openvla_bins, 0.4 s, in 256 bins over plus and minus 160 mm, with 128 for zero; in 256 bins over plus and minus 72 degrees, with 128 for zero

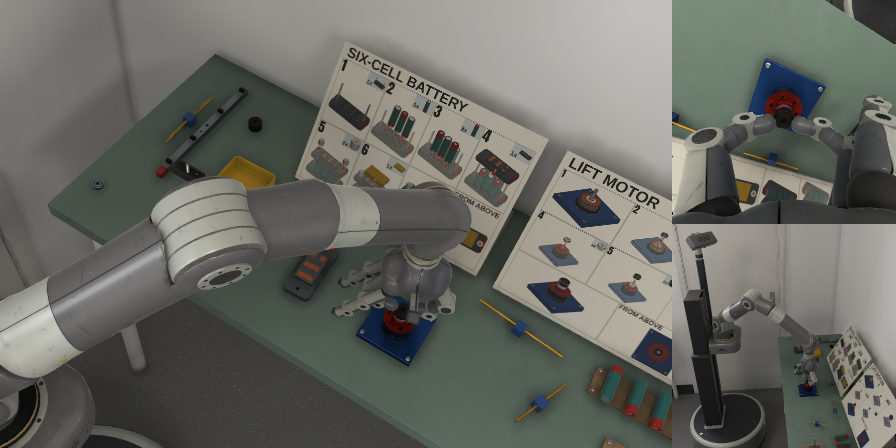R 117 149 1275, -9 58 81, -98 -20 3, 19, tips 0 -22 159, 30 109 170, 0 20 161, -30 109 170. Camera 1984, 10 -57 -81

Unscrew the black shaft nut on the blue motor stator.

128 128 128 130 117 113 6 128 128 128 128 128 128 128 128 128 128 128 128
